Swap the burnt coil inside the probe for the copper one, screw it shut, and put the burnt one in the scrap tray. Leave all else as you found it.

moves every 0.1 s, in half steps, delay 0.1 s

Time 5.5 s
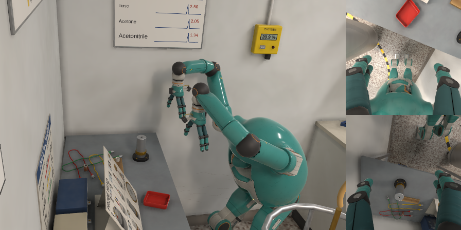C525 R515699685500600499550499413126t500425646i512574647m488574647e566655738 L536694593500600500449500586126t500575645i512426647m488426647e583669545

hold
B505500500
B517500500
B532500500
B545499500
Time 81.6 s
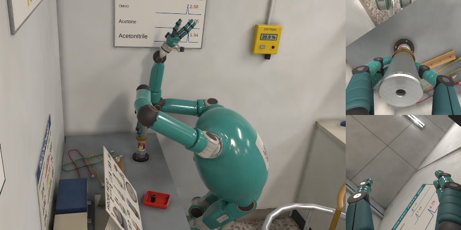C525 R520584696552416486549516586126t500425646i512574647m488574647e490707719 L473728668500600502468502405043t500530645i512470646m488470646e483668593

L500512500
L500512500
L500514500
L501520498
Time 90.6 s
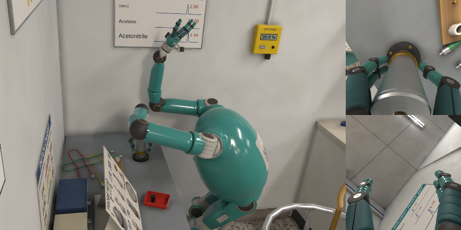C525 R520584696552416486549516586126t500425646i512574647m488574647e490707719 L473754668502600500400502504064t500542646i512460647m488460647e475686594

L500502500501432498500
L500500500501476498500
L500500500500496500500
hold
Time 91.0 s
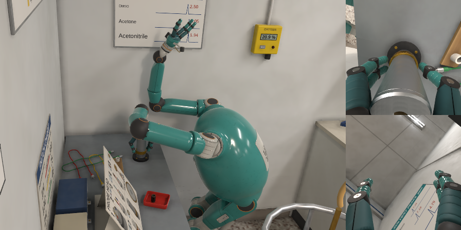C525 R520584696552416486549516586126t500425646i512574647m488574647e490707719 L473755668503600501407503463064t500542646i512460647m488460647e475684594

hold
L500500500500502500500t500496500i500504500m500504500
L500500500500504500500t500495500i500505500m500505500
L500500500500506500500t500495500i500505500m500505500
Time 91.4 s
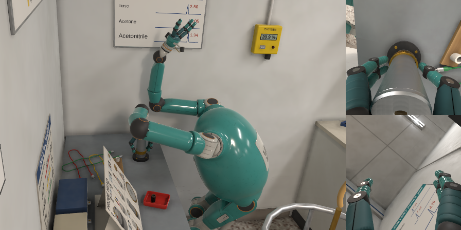C525 R520584696552416486549516586126t500425646i512574647m488574647e490707719 L473754668503600501407503463061t500540646i512461647m488462647e476684594

L500500500500514500500t500495500i500505500m500505500
L500500500500554500500t500500499i500505500m500505500e499502502
L500500500500594500500t500501500i500501500m500505500
L500500500500614500500t500496499i500502499m500503499
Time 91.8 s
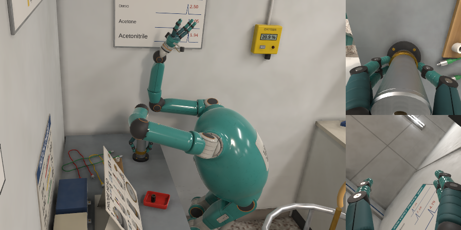C525 R520584696552416486549516586126t500425646i512574647m488574647e490707719 L473754668503600500400503492055t500538645i512466647m488466647e475684594

L500500500500616500500t500488499i500506499m500506499
L500500500500618500500t500482497i500511498m500510498e496510505
L500500500500618500500i500512498m500512498
L501500498500618503500t500483496i500513497m500513497
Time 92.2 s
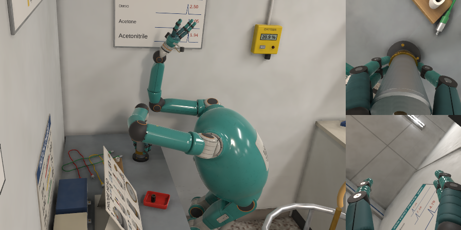C525 R520584696552416486549516586126t500425646i512574647m488574647e490707719 L473754668502600498430503572052t500535646i512466646m488467647e474688595

L501500498502618501500
L498500499500618500500e498506499
L498500499499618502500i500512498
L500500500499618502500
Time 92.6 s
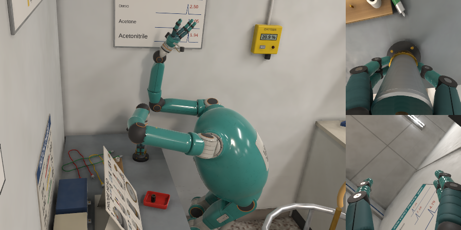C525 R520584696552416486549516586126t500425646i512574647m488574647e490707719 L473755668500600498512502599051t500535645i512467646m488467647e473690595

L500500500500618500500
L498500499500618500500
L498500499500618500500e500508497
L500500500500616500500
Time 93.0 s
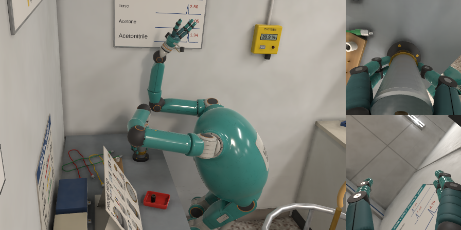C525 R520584696552416486549516586126t500425646i512574647m488574647e490707719 L473755668498600499585502553051t500535645i512467646m488467647e473694594

L500498500500616500500
L499500502500618500500e498512496
L499500502500618500500
L500498500502618501500
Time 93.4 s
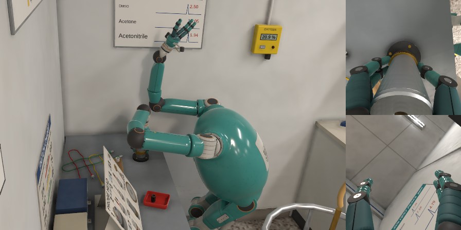C525 R520584696552416486549516586126t500425646i512574647m488574647e490707719 L473755668498600501595502468051t500535645i512467646m488467647e473696593

L500500500502618501500e501506493
L500500500499618502500
L500498500499610502500
L502498501500568500500
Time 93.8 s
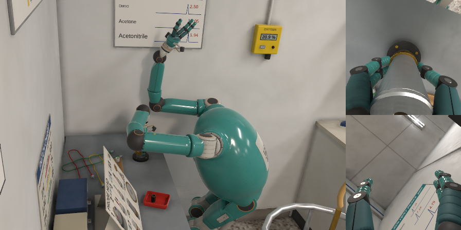C525 R520584696552416486549516586126t500425646i512574647m488574647e490707719 L473755668499600502535503407051t500535645i512466646m488467647e472698592

L502498501500524500500
hold
hold
Lt500488497i500510498m500510498
L500498500500498500500t500496500i500503500m500503500
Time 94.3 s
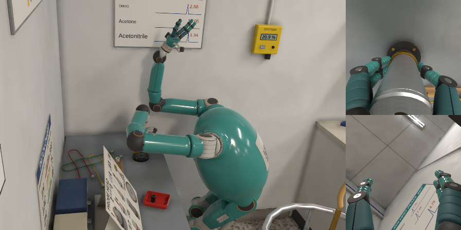C525 R520584696552416486549516586126t500425646i512574647m488574647e490707719 L473755668500600502516502401051t500535645i512467646m488467647e472700592

L500498500500494500500t500501500i500499500m500499500
L500500500500484500500t500502500i500498500m500498500
L500500500500446500500t500503500i500497500m500497500
L500500500500406500500t500504500i500496500m500496500e501486498
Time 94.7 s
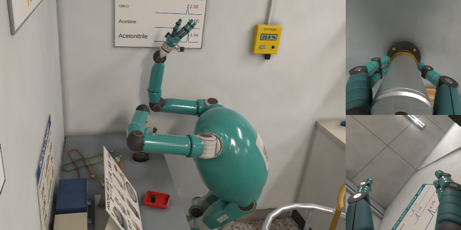C525 R520584696552416486549516586126t500425646i512574647m488574647e490707719 L473755668499600502527502404056t500538646i512465647m488465647e472699592

L500500500500388500500t500504500i500495500m500495500
L501500498500382500500i500497500
L502500501500382500500t500501500i500498500
L500500500500382500500e502486504
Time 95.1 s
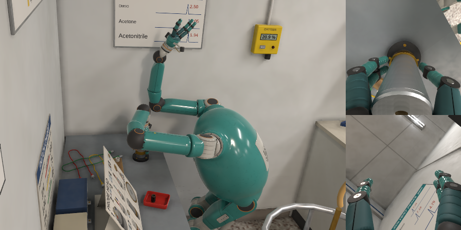C525 R520584696552416486549516586126t500425646i512574647m488574647e490707719 L473755668498600501590503456064t500542646i512461647m488461647e472697593

L500500500500382500500
L500498500500382500500
L500500500500382500500e502486504
L500500500502382501500
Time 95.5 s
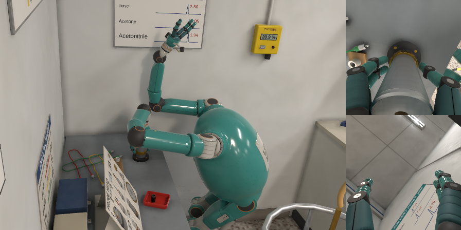C525 R520584696552416486549516586126t500425646i512574647m488574647e490707719 L473754668498600498591503542064t500542646i512460647m488460647e473695594

L500500500500384500500
L500500500501384498500e503484505
L499500502500382500500
L499500502500382500500
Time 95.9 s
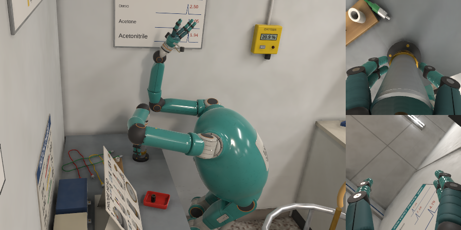C525 R520584696552416486549516586126t500425646i512574647m488574647e490707719 L473754668499600498525502597064t500542646i512460647m488460647e473691595

L500500500500382500500
L500498500500382500500e504484501
L500500500500382500500
L501500498500382500500
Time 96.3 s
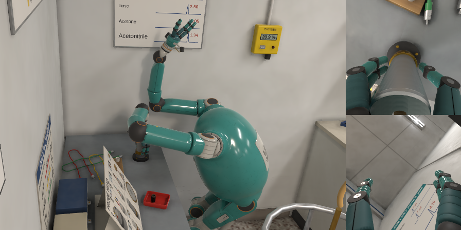C525 R520584696552416486549516586126t500425646i512574647m488574647e490707719 L473754668502600498440503580064t500542646i512460647m488460647e474689595

L500500500500382500500
L500500500500384500500e507480495
L500500500500384500500
L500498500500390500500
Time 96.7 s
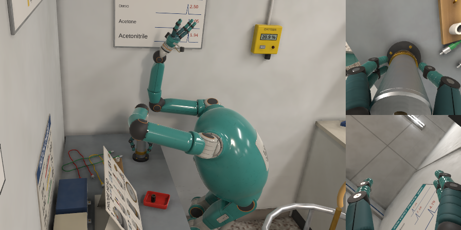C525 R520584696552416486549516586126t500425646i512574647m488574647e490707719 L473754668502600500400502504064t500542646i512460647m488460647e475686595

L500500500501430498500
hold
L498500499500496500500
L500500500
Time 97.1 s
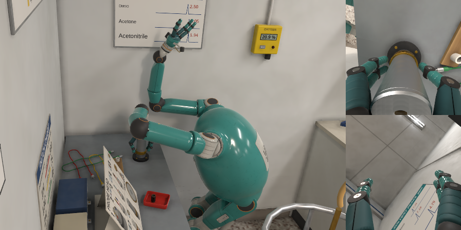C525 R520584696552416486549516586126t500425646i512574647m488574647e490707719 L473754668503600501407503463064t500542646i512460647m488460647e476684594

L500500500
L500500500500502500500t500496500i500504500m500504500
Lt500495500i500505500m500505500
L500500500500504500500t500495500i500505500m500505500
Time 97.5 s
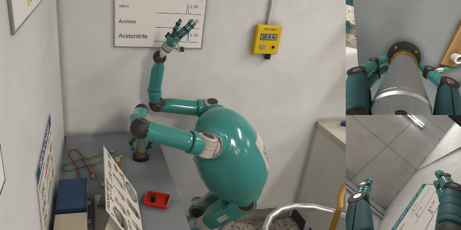C525 R520584696552416486549516586126t500425646i512574647m488574647e490707719 L473754668503600501407503463061t500540646i512462647m488462647e476684594

L500500500500506500500t500495500i500505500m500505500
L500500500500514500500t500500499i500505500m500505500
L500500500500552500500t500501500i500501500m500505500
L500500500500594500500t500495499i500503499m500502499e496510505
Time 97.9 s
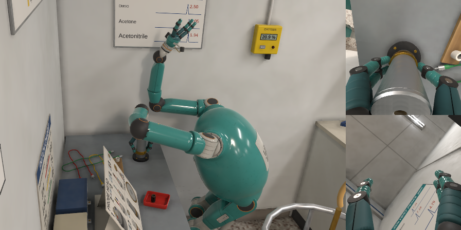C525 R520584696552416486549516586126t500425646i512574647m488574647e490707719 L473754668503600501404503474055t500538645i512466647m488466647e475684594

L500500500500614500500t500488499i500507499m500505499
L500500500500618500500t500483497i500511498m500510498
L500500500500618500500t500483497i500512498m500511498e495514506
L500500500499618502500t500483496i500513497m500513497
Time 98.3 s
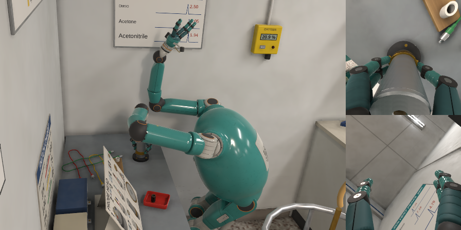C525 R520584696552416486549516586126t500425646i512574647m488574647e490707719 L473754668503600499416503554052t500535645i512466647m488467647e474687595

L501500498500618503500
L501500498500618500500e497510500
L500500500500618500500i500513498m500512498
L500500500500618500500
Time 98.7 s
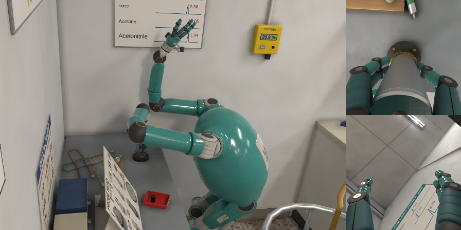C525 R520584696552416486549516586126t500425646i512574647m488574647e490707719 L473755668500600497490503599052t500535645i512467646m488467646e473690595

L500500500500618500500e498510496
L500500500500618500500
L500500500500616500500
L498500499500616500500e500508494
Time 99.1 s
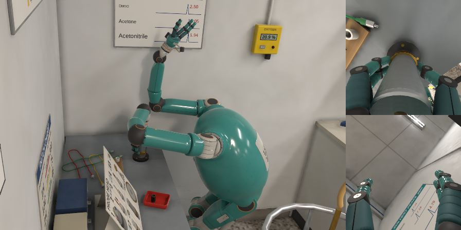C525 R520584696552416486549516586126t500425646i512574647m488574647e490707719 L473755668498600498571502571052t500535645i512466646m488467646e473693595

L500500500500618500500
L500500500500618500500
L500500500500618500500
L500500500500618500500e500508494
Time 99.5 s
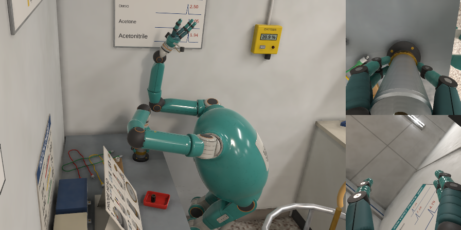C525 R520584696552416486549516586126t500425646i512574647m488574647e490707719 L473755668498600500599502490052t500535645i512466647m488467647e473695593

L500500500500618500500
L500500500500618500500
L500500500500618500500
L500500500500610500500e500504497
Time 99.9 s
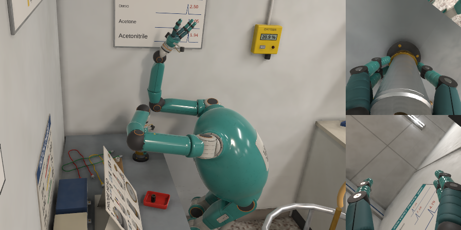C525 R520584696552416486549516586126t500425646i512574647m488574647e490707719 L473755668499600502555502416052t500535645i512466647m488467647e472698592

L500500500500568500500
hold
L500498500500504500500
hold
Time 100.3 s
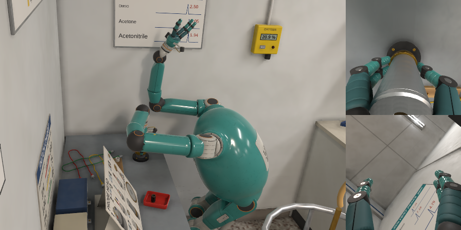C525 R520584696552416486549516586126t500425646i512574647m488574647e490707719 L473755668500600503516503401052t500535645i512466647m488467647e472699592

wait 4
L502498501
hold
hold
Lt500492499i500507499m500506499
L502498501500498500500t500499500i500500501m500501500
L500498500500494500500t500501500i500498500m500498500
L500498500500486500500t500502500i500497500m500497500
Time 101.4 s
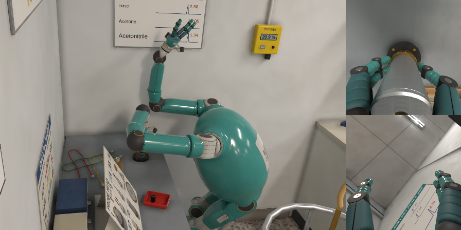C525 R520584696552416486549516586126t500425646i512574647m488574647e490707719 L473755668500600502518502402055t500537646i512465647m488466647e472699592

L500498500500446500500t500503500i500496500m500496500
L502500501500404500500t500504500i500496500m500495500
L500500500500386500500
L500500500500384500500
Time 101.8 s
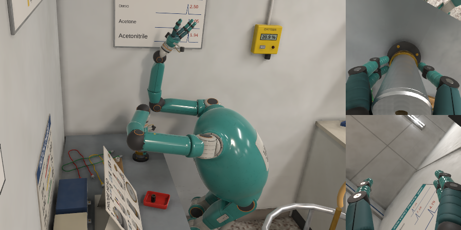C525 R520584696552416486549516586126t500425646i512574647m488574647e490707719 L473754668498600502571502429063t500541646i512461647m488461647e472698593

L500500500500382500500e500486503
L500500500500382500500
L500500500500382500500e502484510
L500500500500382500500
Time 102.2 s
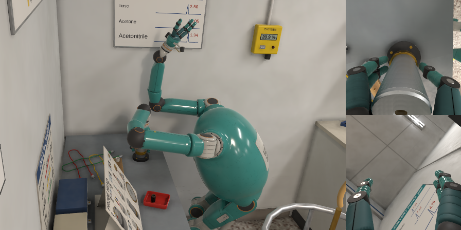C525 R520584696552416486549516586126t500425646i512574647m488574647e490707719 L473754668497600500600503499064t500541646i512461647m488460647e473696593

L499500502500382500500
L499500502500384500500e502486504
L500500500500384500500
L500498500500382500500
